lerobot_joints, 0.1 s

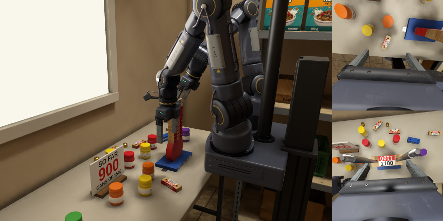R joints -45 20 9 124 -52 48 88, 345 0 315, 45 0 -89, 1 -100 0, 107. L joints -35 13 -31 135 -22 38 22, 301 200 221, 0 0 -100, 0 -100 0, 107. Torso joints 577. Base. Camera -144 1068 626, 44 -85 -30, -88 -47 1
{"right_j1.pos": -44.8, "right_j2.pos": 19.8, "right_j3.pos": 8.9, "right_j4.pos": 123.7, "right_j5.pos": -52.1, "right_j6.pos": 48.3, "right_j7.pos": 87.6, "right_grip.pos": 97, "left_j1.pos": -34.8, "left_j2.pos": 13.3, "left_j3.pos": -30.9, "left_j4.pos": 134.6, "left_j5.pos": -21.8, "left_j6.pos": 37.6, "left_j7.pos": 22.3, "left_grip.pos": 97, "t1.pos": 577.1, "forward.pos": 0.0, "left.pos": 0.0, "turn_left.pos": 0.0}

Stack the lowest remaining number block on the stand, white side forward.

{"right_j1.pos": -46.4, "right_j2.pos": 13.8, "right_j3.pos": 10.8, "right_j4.pos": 127.9, "right_j5.pos": -48.8, "right_j6.pos": 50.9, "right_j7.pos": 87.5, "right_grip.pos": 97, "left_j1.pos": -34.8, "left_j2.pos": 13.3, "left_j3.pos": -30.9, "left_j4.pos": 134.6, "left_j5.pos": -21.8, "left_j6.pos": 37.6, "left_j7.pos": 22.4, "left_grip.pos": 97, "t1.pos": 577.0, "forward.pos": -0.2, "left.pos": 0.0, "turn_left.pos": 0.0}
